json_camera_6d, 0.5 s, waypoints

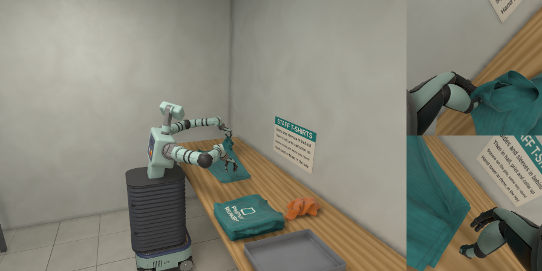R 199 253 1990, 1 95 31, 96 -10 28, 42, tips 12 12 105, 18 66 105, 3 67 105. L 234 22 2517, 9 94 33, -95 18 -25, 0, tips 15 -37 102, 19 -49 105, 4 -48 104. Base. Camera 960, -1 -95 -31
{"right": {"position": [0.199, 0.253, 1.990], "rotation": [-0.293, -0.291, 0.911, 0.956, -0.101, 0.276], "gripper": 0.042, "thumb": [0.012, 0.012, 0.105], "index": [0.018, 0.066, 0.105], "middle": [0.003, 0.067, 0.105]}, "left": {"position": [0.234, 0.022, 2.517], "rotation": [0.295, 0.291, -0.910, -0.951, 0.182, -0.250], "gripper": 0.000, "thumb": [0.015, -0.037, 0.102], "index": [0.019, -0.049, 0.105], "middle": [0.004, -0.048, 0.104]}, "base": [0.000, 0.000, 0.000]}

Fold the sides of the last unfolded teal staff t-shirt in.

{"right": {"position": [0.198, 0.252, 1.990], "rotation": [-0.293, -0.291, 0.911, 0.956, -0.101, 0.276], "gripper": 0.041, "thumb": [0.012, 0.012, 0.105], "index": [0.018, 0.066, 0.105], "middle": [0.003, 0.066, 0.105]}, "left": {"position": [0.178, 0.029, 2.495], "rotation": [0.292, 0.289, -0.912, -0.946, 0.225, -0.232], "gripper": 0.000, "thumb": [0.015, -0.050, 0.096], "index": [0.017, -0.038, 0.100], "middle": [0.003, -0.044, 0.102]}, "base": [0.000, 0.000, 0.000]}
